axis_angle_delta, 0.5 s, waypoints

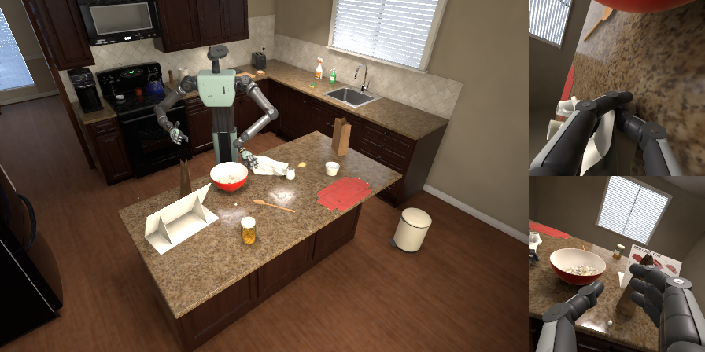R 595 -204 1210, 76 64 -10, 62 -67 42, 36, tips 0 -27 145, 23 26 146, 0 26 147, -23 26 147. L 597 297 970, 68 53 -51, -16 -58 -80, 0, tips 0 -4 141, 23 11 141, 0 -17 152, -23 -21 145. Base. Camera 2543 367 2303, -81 1 -59, 1 100 0

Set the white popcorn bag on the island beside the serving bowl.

right position: 0.0 0.0 0.0; thumb: 0.0 0.0 0.0; index: 0.0 0.0 0.0; middle: 0.0 0.0 0.0; ring: 0.0 0.0 0.0
left position: 0.0 0.0 0.0; rotation: -0.89 0.43 -0.17 0.1; thumb: 0.0 -1.4 -0.9; index: 0.0 0.0 0.0; middle: 0.0 2.9 -1.2; ring: 0.0 0.0 0.0
base: 0.0 0.0 0.0
